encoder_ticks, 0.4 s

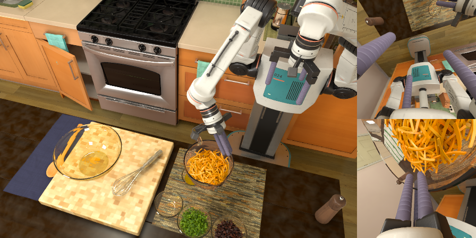R joints 164 -6 -16 104 79 -73 -25, 632 -184 245, 34 57 -75, 16 -82 -55, 13. L joints 157 -11 38 41 58 -154 101, 513 -50 509, 0 0 -100, 0 -100 0, 116. Torso joints 680. Camera 1237 -159 1094, -62 -22 -76, -34 94 0
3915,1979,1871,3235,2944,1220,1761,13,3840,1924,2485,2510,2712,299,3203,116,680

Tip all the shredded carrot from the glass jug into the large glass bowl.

3888,2009,1816,3183,2959,1228,1906,0,3841,1925,2485,2511,2712,300,3202,116,679
